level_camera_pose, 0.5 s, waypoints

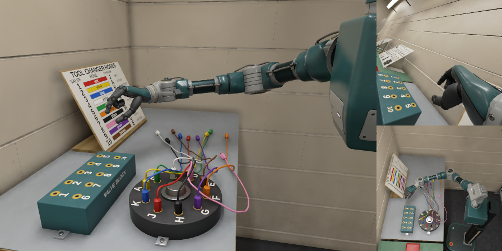R -224 226 766, -53 64 -55, -55 -76 -35, 17, tips 15 24 124, 15 69 125, 6 44 75, -10 40 66, -21 39 59. Base. Camera 404, 0 32 95, 100 -1 0
R444556441447564445445424465017t500500500i500500500m500500500r500500500l500500500 B500500500

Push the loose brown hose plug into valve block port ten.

R450561467421561496443423471017t500501499i499500500
